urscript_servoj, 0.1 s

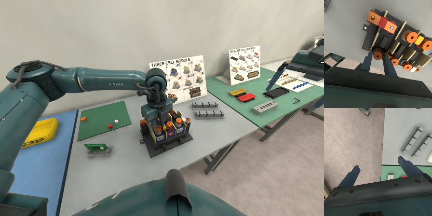R joints 121 63 -101 89 -76 107 -108, 451 -387 297, -1 -1 -100, 71 70 -1, 110. L joints 95 26 -94 106 -86 86 121, 407 55 136, 0 -1 -100, 66 -75 0, 31. Torso joints 411. Base. Camera 113 8 497, 75 8 -66, 10 -99 0
servoj([2.1123, 1.0985, -1.7668, 1.5506, -1.3327, 1.8714, -1.8839]) # right
rq_move(0) # right
servoj([1.6596, 0.4567, -1.6457, 1.8572, -1.4998, 1.5065, 2.1195]) # left
rq_move(183) # left
set_torso([0.411])
set_base([0.000, 0.000, 0.0000])

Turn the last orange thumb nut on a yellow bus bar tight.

servoj([1.6561, 0.4565, -1.6480, 1.8573, -1.5037, 1.5036, 2.1184]) # left
rq_move(215) # left
